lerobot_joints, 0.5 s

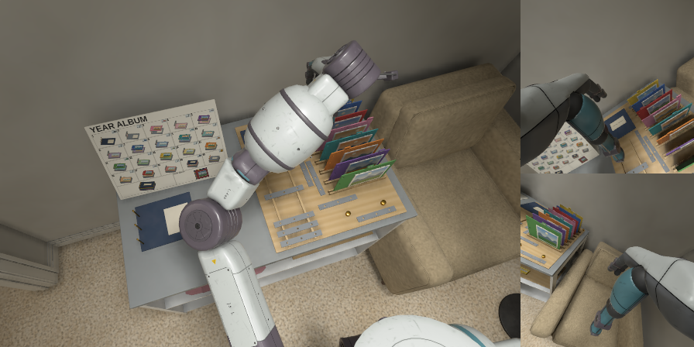R joints 16 79 81 109 95 -112 11, 434 -622 352, 0 4 -100, 100 2 0, 119, tips 21 -14 152, 30 130 154, 6 130 155. L joints 142 15 -61 79 63 -106 55, 829 -48 409, 0 0 -100, -100 0 0, 119, tips 21 14 152, 30 -130 154, 6 -130 154. Torso joints 239. Base. Camera 320 239 1080, 43 -9 -90, -22 -98 0
{"right_j1.pos": 15.9, "right_j2.pos": 79.2, "right_j3.pos": 81.2, "right_j4.pos": 109.5, "right_j5.pos": 94.9, "right_j6.pos": -111.5, "right_j7.pos": 11.0, "right_grip.pos": 100, "right_thumb_x.pos": 21.3, "right_thumb_y.pos": -13.6, "right_thumb_z.pos": 151.9, "right_index_x.pos": 29.9, "right_index_y.pos": 129.6, "right_index_z.pos": 153.6, "right_middle_x.pos": 5.7, "right_middle_y.pos": 130.3, "right_middle_z.pos": 154.5, "left_j1.pos": 142.4, "left_j2.pos": 14.8, "left_j3.pos": -61.0, "left_j4.pos": 79.0, "left_j5.pos": 63.0, "left_j6.pos": -106.5, "left_j7.pos": 54.6, "left_grip.pos": 100, "left_thumb_x.pos": 21.5, "left_thumb_y.pos": 13.6, "left_thumb_z.pos": 151.9, "left_index_x.pos": 29.9, "left_index_y.pos": -129.6, "left_index_z.pos": 153.6, "left_middle_x.pos": 5.8, "left_middle_y.pos": -130.1, "left_middle_z.pos": 154.5, "t1.pos": 239.4, "forward.pos": 0.0, "left.pos": 0.0, "turn_left.pos": 0.0}

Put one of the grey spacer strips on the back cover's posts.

{"right_j1.pos": 23.3, "right_j2.pos": 79.0, "right_j3.pos": 71.4, "right_j4.pos": 108.6, "right_j5.pos": 96.7, "right_j6.pos": -108.8, "right_j7.pos": 11.7, "right_grip.pos": 100, "right_thumb_x.pos": 21.2, "right_thumb_y.pos": -13.5, "right_thumb_z.pos": 151.9, "right_index_x.pos": 30.0, "right_index_y.pos": 129.5, "right_index_z.pos": 153.6, "right_middle_x.pos": 5.7, "right_middle_y.pos": 130.2, "right_middle_z.pos": 154.5, "left_j1.pos": 142.1, "left_j2.pos": 14.9, "left_j3.pos": -61.1, "left_j4.pos": 79.2, "left_j5.pos": 62.9, "left_j6.pos": -106.4, "left_j7.pos": 54.7, "left_grip.pos": 100, "left_thumb_x.pos": 21.5, "left_thumb_y.pos": 13.6, "left_thumb_z.pos": 151.9, "left_index_x.pos": 29.9, "left_index_y.pos": -129.6, "left_index_z.pos": 153.6, "left_middle_x.pos": 5.8, "left_middle_y.pos": -130.2, "left_middle_z.pos": 154.5, "t1.pos": 242.0, "forward.pos": 0.1, "left.pos": -0.1, "turn_left.pos": 0.0}
